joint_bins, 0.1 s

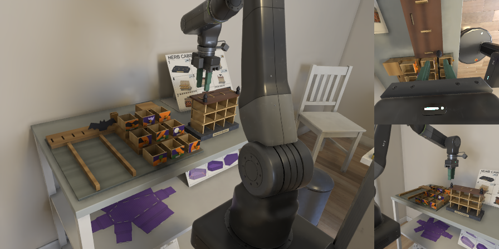R joints 17 32 76 0 71 73, 531 -214 235, 0 0 -100, -100 1 0, 34. Torso joints 469. Base. Camera -162 448 547, 68 -58 -45, -62 -78 7

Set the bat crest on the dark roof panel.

121 131 125 128 128 135 64 128 128 128 128
